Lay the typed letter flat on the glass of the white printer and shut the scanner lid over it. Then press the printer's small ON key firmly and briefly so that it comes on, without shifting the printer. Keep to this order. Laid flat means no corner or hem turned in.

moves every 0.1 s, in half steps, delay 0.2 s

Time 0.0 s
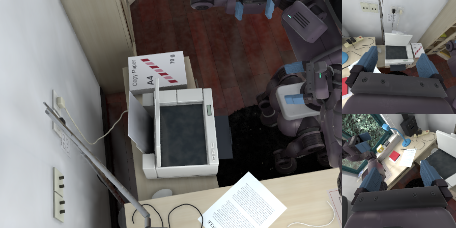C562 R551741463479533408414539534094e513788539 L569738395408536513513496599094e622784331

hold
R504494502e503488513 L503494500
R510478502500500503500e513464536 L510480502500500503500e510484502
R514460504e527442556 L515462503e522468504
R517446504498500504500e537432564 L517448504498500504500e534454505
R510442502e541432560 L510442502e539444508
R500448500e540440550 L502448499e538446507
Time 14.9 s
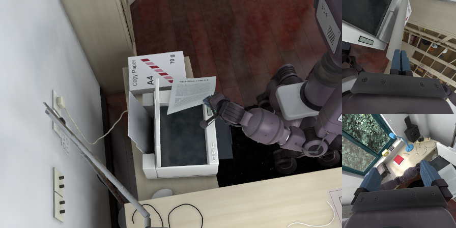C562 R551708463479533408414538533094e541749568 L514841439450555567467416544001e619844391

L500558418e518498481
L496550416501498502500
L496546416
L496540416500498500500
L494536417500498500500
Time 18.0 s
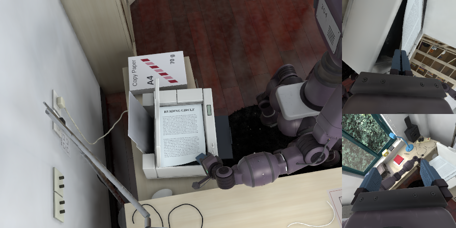C562 R551708463479533408414538533094e541749568 L503869393450551570470414542001e611835381

L525490465
L535486451500498500500
L532472454500494497500
L512440468496482493500
L490412488492472488500
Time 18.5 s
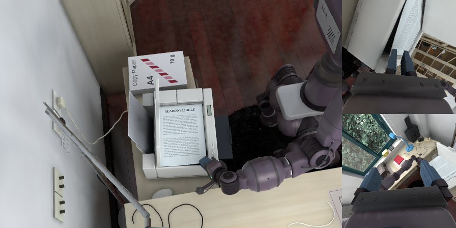C562 R551708463479533408414538533094e541749568 L508865385450552569470414542013e614835378

L474394501493468485500
L468394506493466485500
L457398511491464484500e467470486
L445404516491464484496
L433412521494466484500
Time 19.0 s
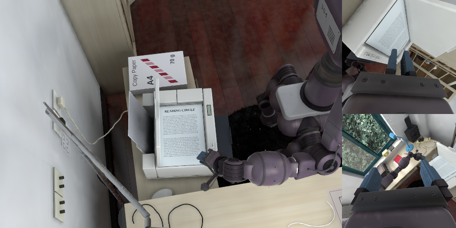C562 R551708463479533408414538533094e541749568 L503839384440564548447423536013e616829370

L426418525493466485494
L420422527491466484500
L419426528491466484496
L418428531493466485500
L423432530493466485495
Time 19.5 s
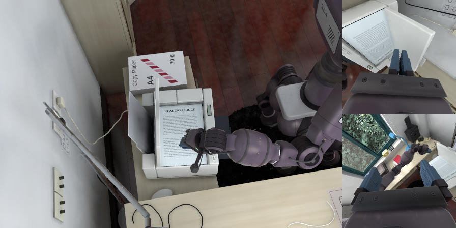C562 R551708463479533408414538533094e541749568 L484818391439575523428434522002e594815374

L436440524492472488500
L452456518495480491500
L474476509
L490492504499496498500
hold
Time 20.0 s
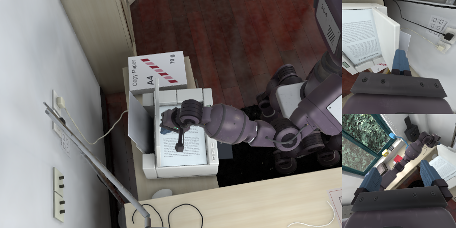C562 R551708464479533408414538533094e541749568 L470805397443582506419442509000e578801383

hold
L479502497
L455508494
L437512494
L432518495
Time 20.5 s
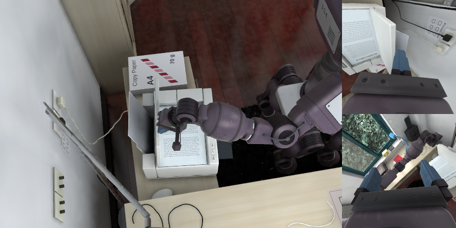C562 R551708463479533408414538533094e542749568 L466805397443582506419443509000e575799385

L437522494
L458544497
L482560497
L509562498
L527544500
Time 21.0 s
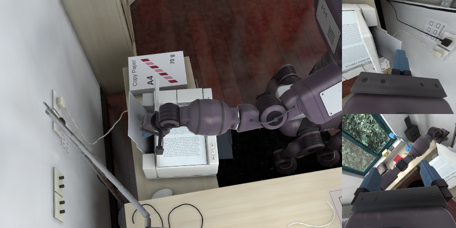C562 R551708464479533408414538533094e542749568 L452812396443582506418443509000e565785397

L544526504
L553512507
L568512508
L577518507
L583526507500500497500e566572464
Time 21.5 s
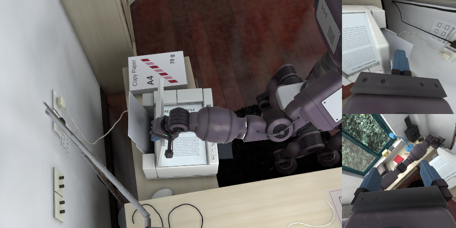C562 R551708464479533408414538533094e542749568 L462821397443582505419442509000e572799391

L583532507e567566471
L580538507e567560474
L577544507500502497500e567554476
L575554507
L568560505
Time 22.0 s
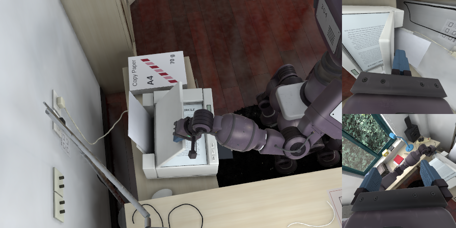C562 R551708463479533408414538533094e542749568 L483828397443582505418443509000e589816381

L562568504500500497500
L555572505
L548576503500500497500
L541580504
L534580502500500497500
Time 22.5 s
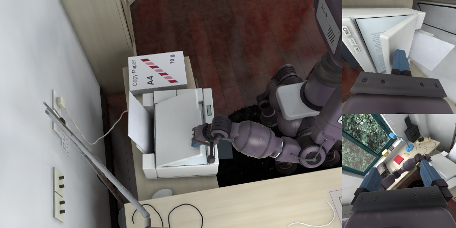C562 R551708463479533408414538533094e542749568 L500847398445584505417445509000e609830377

L525576502e533528514
L516562500
L508546501
L506538500499500498500
L504536502
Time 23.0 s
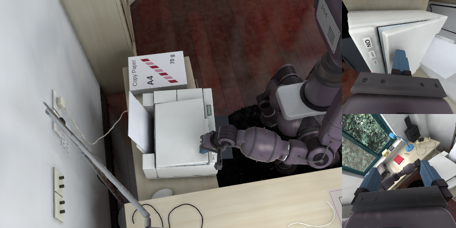C562 R551708463479533408414538533094e541749568 L506864398446584505416446509000e616836379

L503534500
L503534500
L503528500
hold
hold
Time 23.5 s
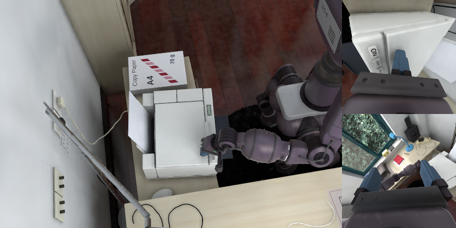C562 R552708464479533408414538533094e542749568 L506870398446584505417445509000e617838380

hold
L503494500
L506474498
L521464484
L535464470
L545486461e544498475
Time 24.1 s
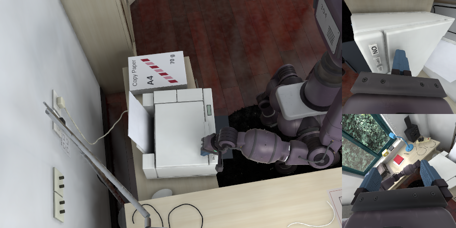C562 R551708463479533408414539533094e541749568 L508866397447584505416446509000e618837378

L542504463e544502480
L530522474e532506491
L514530488
L503536497
L500536500
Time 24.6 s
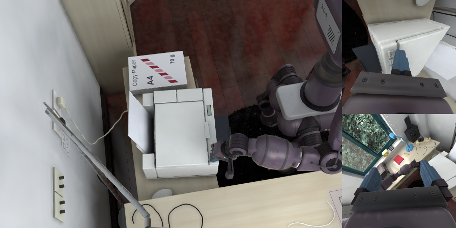C562 R551708463479533408414538533094e542749568 L516867389447584505416446509000e627837373

L500522500
L500512500
L500496500500500497500
L501474502500500497510
L506448500500500500509
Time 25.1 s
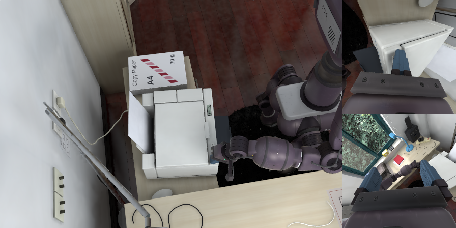C562 R551708464479533408414539533094e542749568 L516871389447584505416446509000e628838374

L513430499500500500540
L527422498500500500540e514486477
L540418497500500500540e523486475
L550416496500500500540e528484471
L548418498500500500540e525480471
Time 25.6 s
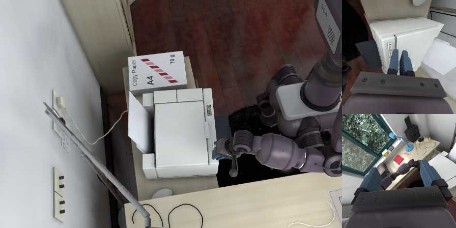C562 R551708463479533408414539533094e541749568 L522853388447585505416447509013e630835368

L541436499502502499540e519484476
L528454499502502499540e512488484
L514476498500500500540
L504490499500500500540
L500500500500500500531
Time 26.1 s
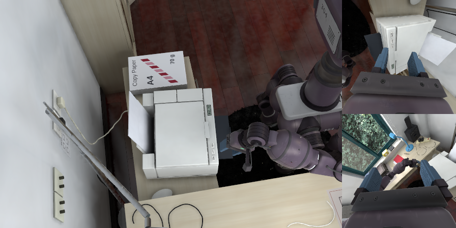C562 R551708463479533408414538533094e541749568 L531839388447585506416447509056e634831363

hold
hold
hold
hold
hold
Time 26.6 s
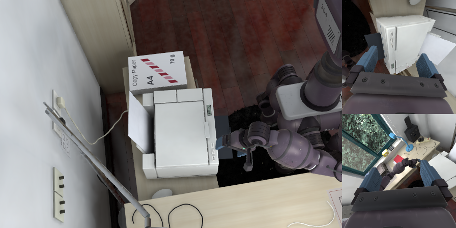C562 R551708463479533408414538533094e542749568 L531838387447585505416447509094e635831363

hold
hold
hold
hold
hold
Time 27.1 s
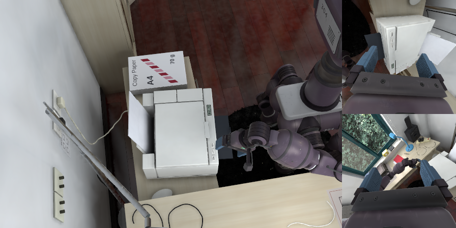C562 R551708463479533408414538533094e542749568 L531838388447585505416447509094e634831363

done
